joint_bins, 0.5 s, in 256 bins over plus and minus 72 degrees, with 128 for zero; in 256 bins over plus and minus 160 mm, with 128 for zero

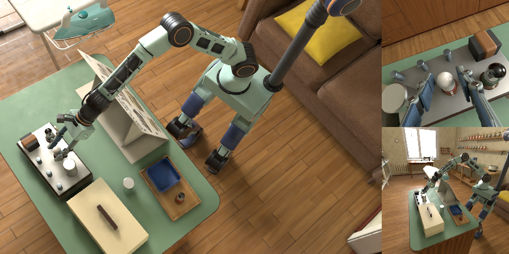R joints 42 50 27 81 -45 16 -154, 740 -293 124, 64 -18 -75, -28 -96 0, 44. Torso joints 301. Camera 986 271 1511, -43 -17 -89, -63 76 16

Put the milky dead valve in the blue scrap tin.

128 128 128 128 128 128 128 29 128
